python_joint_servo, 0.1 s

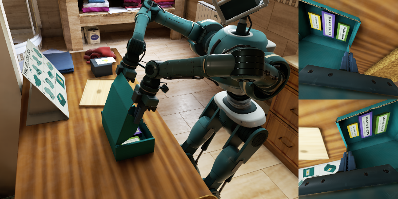R joints 115 24 -114 95 -87 67 72, 533 -83 176, 34 1 -94, 4 100 2, 2. L joints 125 28 -127 100 -81 60 71, 528 136 178, 34 1 -94, -9 100 -2, 2. Torso joints 405. Base. Camera 761 869 778, -30 -78 -55, -94 34 3
right.servo_j([2.015, 0.418, -1.993, 1.666, -1.510, 1.177, 1.256])
right.gripper.move(0.002)
left.servo_j([2.187, 0.486, -2.216, 1.751, -1.411, 1.042, 1.233])
left.gripper.move(0.002)
torso.move(0.405)
base.move(0.000, 0.000, 0.000)

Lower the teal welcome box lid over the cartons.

right.servo_j([2.054, 0.450, -2.104, 1.951, -1.893, 1.072, 1.655])
right.gripper.move(0.000)
left.servo_j([2.171, 0.543, -2.249, 2.032, -1.891, 1.001, 1.684])
left.gripper.move(0.000)
torso.move(0.404)
